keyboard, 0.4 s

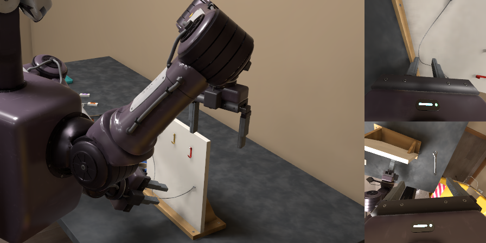R 102 515 1091, 0 100 0, 84 0 -54, 110. L -27 756 1221, 74 44 50, 48 -87 5, 34. Camera 841, 2 41 91, 100 -5 0

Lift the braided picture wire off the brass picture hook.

R> a1 L> a46 r29 s31
